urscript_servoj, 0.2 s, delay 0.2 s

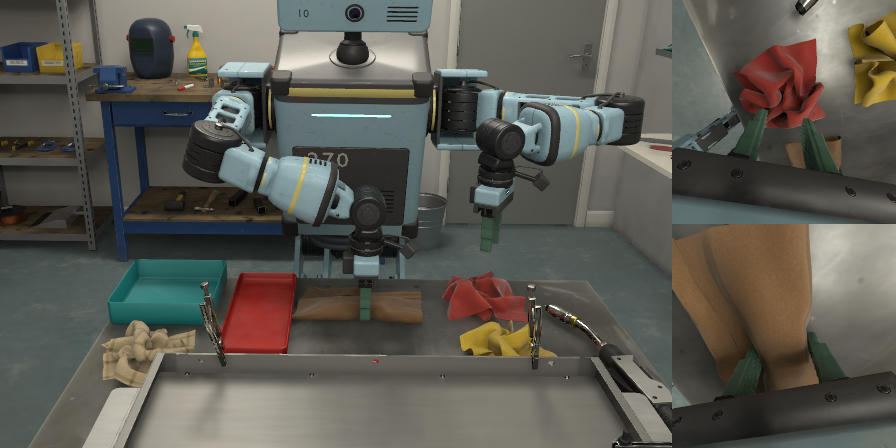R joints 110 6 -108 97 -94 72 2, 406 36 16, 0 0 -100, 100 0 0, 52. L joints 119 69 -96 136 -88 88 -51, 348 282 139, 0 0 -100, 89 -46 0, 40. Torso joints 446. Base. Camera 1607 13 659, -93 -3 -36, -3 100 1
servoj([1.9261, 0.0977, -1.8913, 1.6858, -1.6426, 1.2550, 0.0291]) # right
rq_move(135) # right
servoj([2.0686, 1.2042, -1.6754, 2.3677, -1.5427, 1.5417, -0.8852]) # left
rq_move(163) # left
set_torso([0.446])
set_base([0.000, 0.000, 0.0000])

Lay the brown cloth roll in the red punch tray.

servoj([1.9339, 0.1001, -1.8859, 1.6931, -1.6397, 1.2608, 0.0333]) # right
rq_move(149) # right
